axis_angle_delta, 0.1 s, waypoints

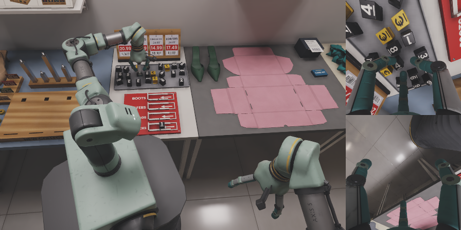R 412 -184 255, 0 0 -100, 0 100 0, 142, tips 0 -82 147, 71 41 147, -71 41 147. L 284 622 59, -2 -1 -100, -28 -96 1, 36, tips 0 26 147, 22 -13 146, -22 -13 147. Base. Camera 76 -241 915, 25 50 -83, 92 -39 4

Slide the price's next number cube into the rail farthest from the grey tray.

right position: 0.0 0.0 0.0; rotation: 0.75 -0.66 -0.03 0.1
left position: 0.2 2.2 0.0; rotation: 0.05 -0.28 0.96 2.0; gripper: 3.5; thumb: 0.0 0.0 0.0; index: -0.1 0.1 0.0; middle: 0.1 0.0 -0.1
base: 0.0 0.0 0.0
